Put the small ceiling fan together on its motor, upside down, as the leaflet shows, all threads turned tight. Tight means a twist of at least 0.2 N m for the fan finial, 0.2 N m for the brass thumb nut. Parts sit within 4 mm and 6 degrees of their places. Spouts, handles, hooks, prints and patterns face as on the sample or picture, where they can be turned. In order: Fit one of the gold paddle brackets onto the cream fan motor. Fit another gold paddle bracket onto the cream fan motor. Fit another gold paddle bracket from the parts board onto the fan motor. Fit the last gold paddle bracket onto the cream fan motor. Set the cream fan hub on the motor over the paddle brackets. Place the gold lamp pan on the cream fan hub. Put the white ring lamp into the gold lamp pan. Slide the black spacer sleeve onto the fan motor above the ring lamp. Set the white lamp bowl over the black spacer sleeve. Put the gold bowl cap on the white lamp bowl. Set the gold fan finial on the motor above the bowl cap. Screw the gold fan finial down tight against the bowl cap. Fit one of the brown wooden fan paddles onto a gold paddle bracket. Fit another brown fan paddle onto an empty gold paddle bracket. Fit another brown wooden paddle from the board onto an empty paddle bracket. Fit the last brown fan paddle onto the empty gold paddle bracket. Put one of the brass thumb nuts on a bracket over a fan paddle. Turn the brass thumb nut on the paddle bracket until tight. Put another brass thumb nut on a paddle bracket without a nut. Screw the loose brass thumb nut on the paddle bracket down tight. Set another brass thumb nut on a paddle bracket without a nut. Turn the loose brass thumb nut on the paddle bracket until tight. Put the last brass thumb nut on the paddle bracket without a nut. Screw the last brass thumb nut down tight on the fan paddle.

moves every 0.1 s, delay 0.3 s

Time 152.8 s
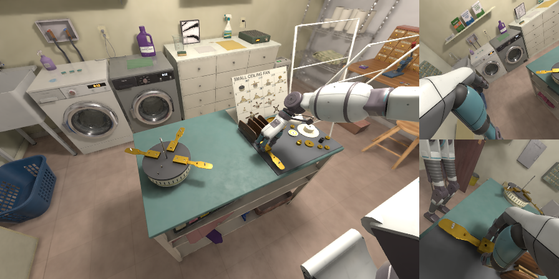C546 R578656389501600500408501460031t522531653i530583654m506583654e645547319 L352531265500600500543500410119t521514652i530370654m506370654e347547153 E475546

R495487498500502500500t500516496i500490498
R484480494500505500500t500517496m501494498
R470478489500507500500t501516496
R454475484500508500500
R443475481500509500500e499493502
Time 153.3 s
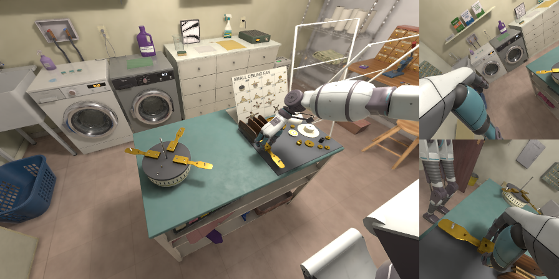C546 R577653388501600500408501461031t521532653i530583654m505583655e646546318 L352531265500600500543500410119t521514652i530370654m506370654e347547152 E475546

R437477478499509500500
R435478478499508500500
R435480477500508500500
R434481477500508501500e484495518
R434483476500507501500e480493522
